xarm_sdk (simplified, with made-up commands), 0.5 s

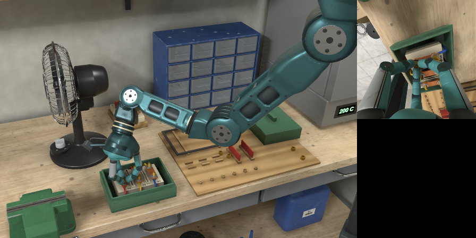R 517 191 76, 0 -1 -100, 14 -99 1, 9, tips 0 -13 150, 11 6 150, -11 6 151. Base. Camera -112 836 833, 48 -70 -53, -82 -57 2
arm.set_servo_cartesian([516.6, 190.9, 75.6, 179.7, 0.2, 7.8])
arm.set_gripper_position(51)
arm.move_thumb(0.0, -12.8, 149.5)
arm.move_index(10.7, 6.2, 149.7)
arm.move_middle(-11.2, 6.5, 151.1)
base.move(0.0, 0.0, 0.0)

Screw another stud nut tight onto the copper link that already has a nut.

arm.set_servo_cartesian([516.1, 191.5, 77.0, 179.7, 0.2, -24.8])
arm.set_gripper_position(67)
arm.move_thumb(0.0, -14.3, 149.8)
arm.move_index(12.1, 6.4, 149.9)
arm.move_middle(-12.5, 6.6, 151.4)
base.move(0.2, 0.0, 0.0)
